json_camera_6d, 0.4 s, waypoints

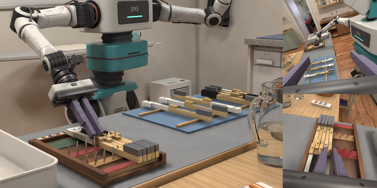R -126 105 1201, 50 77 -40, -76 16 -63, 15. L 290 -471 1890, -67 53 -52, -62 -2 78, 128. Base. Camera 423, -3 -98 -22
{"right": {"position": [-0.126, 0.105, 1.201], "rotation": [0.421, -0.622, -0.660, -0.757, 0.160, -0.633], "gripper": 0.015}, "left": {"position": [0.290, -0.471, 1.890], "rotation": [-0.398, -0.851, -0.343, -0.624, -0.023, 0.781], "gripper": 0.128}, "base": [0.000, 0.000, 0.000]}

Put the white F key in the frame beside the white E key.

{"right": {"position": [-0.125, 0.092, 1.199], "rotation": [0.422, -0.622, -0.659, -0.757, 0.158, -0.634], "gripper": 0.015}, "left": {"position": [0.289, -0.471, 1.890], "rotation": [-0.398, -0.851, -0.343, -0.624, -0.023, 0.781], "gripper": 0.128}, "base": [0.000, 0.000, 0.000]}
